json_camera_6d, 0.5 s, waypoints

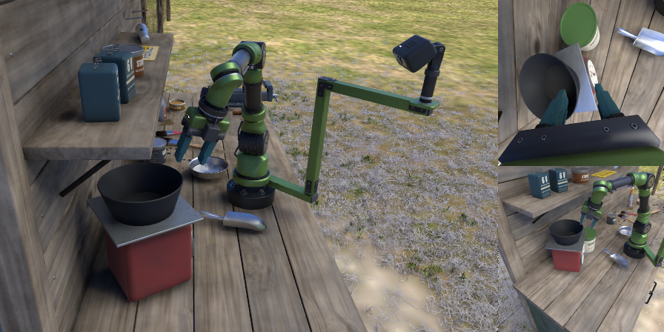R -140 -23 1042, -42 77 48, 83 10 55, 52. Camera 774, 5 -89 -44
{"arm": {"position": [-0.140, -0.023, 1.042], "rotation": [-0.378, -0.629, 0.679, 0.826, 0.103, 0.554], "gripper": 0.052}}

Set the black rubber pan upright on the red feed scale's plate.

{"arm": {"position": [-0.106, -0.056, 1.058], "rotation": [-0.377, -0.631, 0.678, 0.826, 0.102, 0.554], "gripper": 0.052}}
